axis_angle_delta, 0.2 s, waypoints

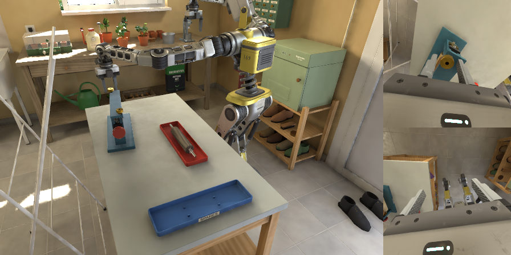R 436 31 412, 0 0 -100, 0 -100 0, 110. L 357 687 198, 0 0 -100, -12 -99 0, 46. Base. Camera -908 1183 720, 66 -56 -51, -65 -76 0

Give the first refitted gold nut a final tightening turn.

right position: 0.0 0.0 0.0
left position: -0.6 0.2 1.8; rotation: 0.00 0.00 1.00 1.5
base: 0.0 0.0 0.0
